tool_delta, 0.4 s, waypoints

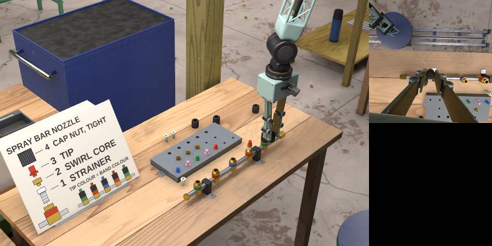R 320 1106 1546, 0 100 0, -79 0 -61, 29. Base. Camera 1248, 0 57 82, 100 0 0

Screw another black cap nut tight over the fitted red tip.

R470556472500500427491 B500500500
